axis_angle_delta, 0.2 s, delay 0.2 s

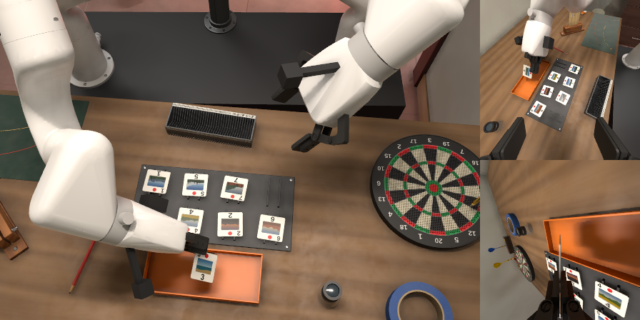R 557 -3 96, 2 71 -71, -19 -69 -70, 1. L 395 160 254, 21 -64 -74, -95 -31 0, 89. Camera 774 104 881, -44 -4 -90, -3 100 -3

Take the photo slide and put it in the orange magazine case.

right position: 1.2 0.0 -1.4; rotation: 0.08 -0.85 0.52 7.7; gripper: 0.0
left position: 0.0 0.0 0.0
